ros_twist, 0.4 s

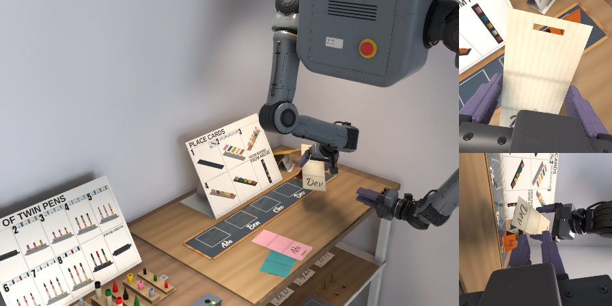R 175 23 155, 1 100 0, -21 0 98, 20. L 248 256 167, 30 55 -78, 72 -67 -19, 89. Base. Camera -1274 -601 1004, 70 58 -42, 65 -76 1

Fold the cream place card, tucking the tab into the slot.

right_twist: {linear: {x: 0.000, y: 0.021, z: 0.000}, angular: {x: 0.00, y: 0.00, z: 0.00}}
right_gripper: {position: 0.020}
left_twist: {linear: {x: -0.017, y: -0.236, z: 0.023}, angular: {x: -0.58, y: 0.57, z: -1.26}}
left_gripper: {position: 0.086}
cmd_vel: {linear: {x: 0.000, y: 0.000}, angular: {z: 0.000}}
